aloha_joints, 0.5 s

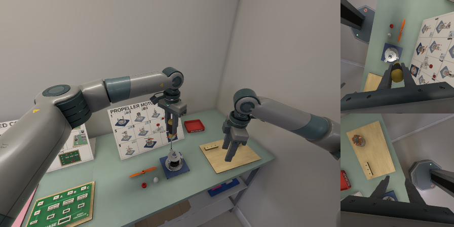R joints 65 63 -56 127 87 -105 -9, 468 -343 188, 0 0 -100, -94 35 0, 56. L joints 95 -2 -89 74 -85 92 -160, 617 -125 231, 0 0 -100, 82 57 0, 29. Torso joints 774. Base. Camera 142 -21 667, 80 -17 -57, -20 -98 0
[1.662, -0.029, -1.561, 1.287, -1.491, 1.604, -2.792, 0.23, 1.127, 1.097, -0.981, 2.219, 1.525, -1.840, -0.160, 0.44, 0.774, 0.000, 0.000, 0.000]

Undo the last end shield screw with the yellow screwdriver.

[1.674, -0.030, -1.585, 1.284, -1.469, 1.580, -1.669, 0.15, 1.128, 1.096, -0.981, 2.218, 1.525, -1.840, -0.161, 0.44, 0.774, 0.000, 0.000, 0.000]
